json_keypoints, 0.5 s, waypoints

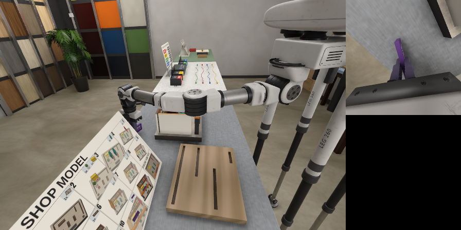R 872 -247 46, 0 -1 -100, -72 70 0, 9. Base. Camera 778 530 549, -14 -86 -49, -98 19 -5
{"arm": {"points": [871.7, -246.5, 166.3, 882.0, -257.5, 46.4, 861.2, -237.2, 46.3]}, "base": [0.0, 0.0, 0.000]}

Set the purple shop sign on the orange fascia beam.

{"arm": {"points": [830.3, -246.9, 316.9, 838.7, -257.1, 196.9, 817.6, -241.2, 197.0]}, "base": [-0.2, -0.2, 0.000]}
